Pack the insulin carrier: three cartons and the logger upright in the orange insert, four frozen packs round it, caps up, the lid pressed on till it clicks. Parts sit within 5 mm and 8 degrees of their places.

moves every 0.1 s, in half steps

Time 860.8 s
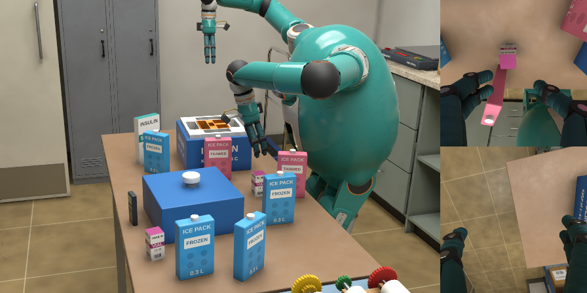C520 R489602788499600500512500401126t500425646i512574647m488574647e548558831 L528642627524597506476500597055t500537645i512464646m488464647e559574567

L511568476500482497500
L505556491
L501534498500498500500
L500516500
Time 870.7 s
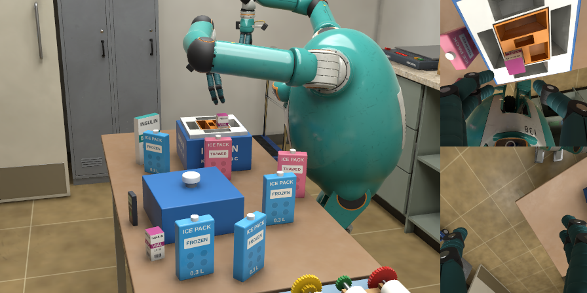C520 R527602799500600500476500403126t500425646i512574647m488574647e598558817 L500618689524597497509501600053t500536645i512465646m488465647e490569613

L475516399501488506500
L476516398501488506500
L474516396499490504500
L474516396498490503500
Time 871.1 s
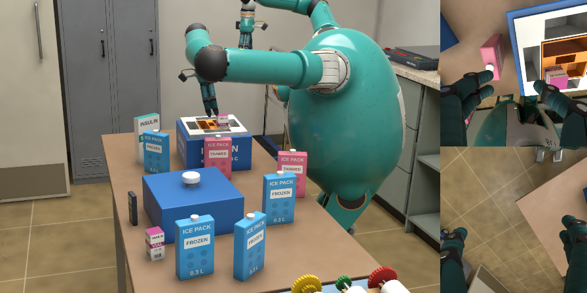C520 R527602799500600500476500403126t500425646i512574647m488574647e598557816 L493621663520598500499500600055t500537645i512465646m488464647e496570590

L473516398499488504500e553490412
L473514398499488504500
L473514398499488504500
L473518398499488504500
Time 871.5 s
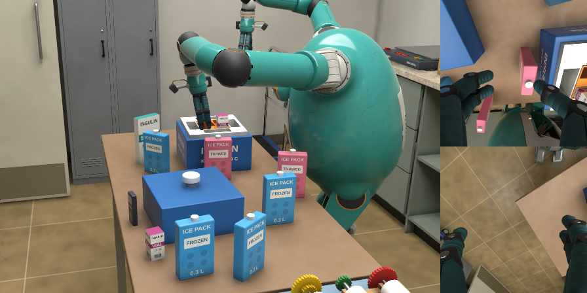C520 R527602799500600500476500403126t500425646i512574647m488574647e598557816 L487625640517599502490500599055t500537645i512465646m488464647e509568571

L473516398499488504500
L473514398499488504500
L473514398498488506500
L475514399498490506500
